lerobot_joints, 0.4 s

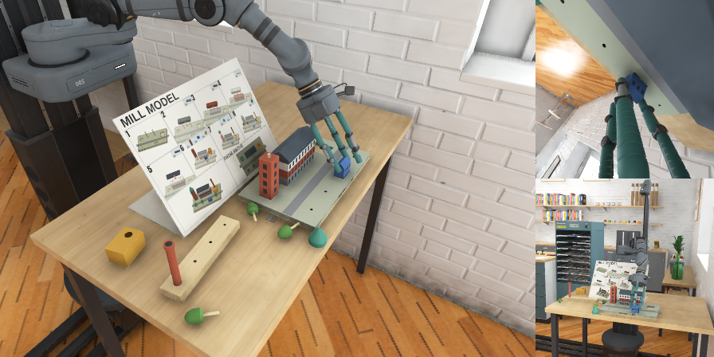R joints -54 38 76 51 -35 24 125, 797 263 66, 58 -1 -82, -82 0 -58, 51. Torso joints 829. Base. Camera 1066 -548 650, -43 67 -61, 84 54 0
{"j1.pos": -54.3, "j2.pos": 37.9, "j3.pos": 76.4, "j4.pos": 50.8, "j5.pos": -35.1, "j6.pos": 24.4, "j7.pos": 124.6, "grip.pos": 40, "t1.pos": 829.1, "forward.pos": 0.0, "left.pos": 0.0, "turn_left.pos": 0.0}

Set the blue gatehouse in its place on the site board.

{"j1.pos": -54.4, "j2.pos": 38.0, "j3.pos": 77.3, "j4.pos": 50.2, "j5.pos": -35.5, "j6.pos": 24.3, "j7.pos": 125.1, "grip.pos": 33, "t1.pos": 829.1, "forward.pos": 0.1, "left.pos": 0.0, "turn_left.pos": 0.0}
